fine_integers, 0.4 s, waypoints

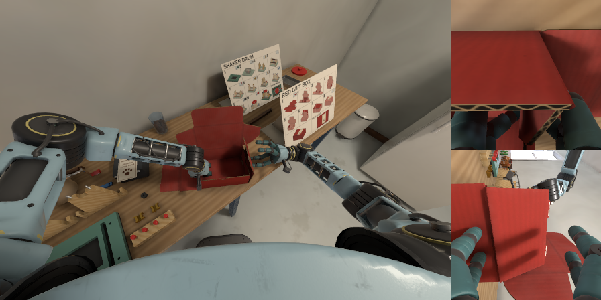R 438 -159 127, -3 99 13, 1 -13 99, 104, tips 18 -61 131, 19 60 131, -19 60 131, -19 -61 131. L 430 77 21, 25 1 -97, -2 100 1, 0, tips 18 5 129, 19 -9 128, -19 -6 128, -19 8 130. Base. Head -5 56. Camera 119 -8 652, 56 -5 -83, -9 -100 0
43819,-15940,12681,278,-20580,-23366,10431,1807,-6096,13102,1857,5955,13149,-1857,5981,13121,-1857,-6134,13107,43006,7658,2066,-225,28874,142,0,1822,493,12866,1857,-909,12835,-1857,-594,12831,-1857,847,12989,0,0,0,-872,9783

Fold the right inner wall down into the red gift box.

43759,-15519,11822,261,-20564,-23378,8107,1906,-4833,13095,1857,4855,13149,-1857,4782,13120,-1857,-4753,13108,43181,7774,947,-266,28814,122,0,1889,-311,12600,1857,255,12334,-1857,388,12369,-1857,-423,12419,-21,1,1,-869,9782
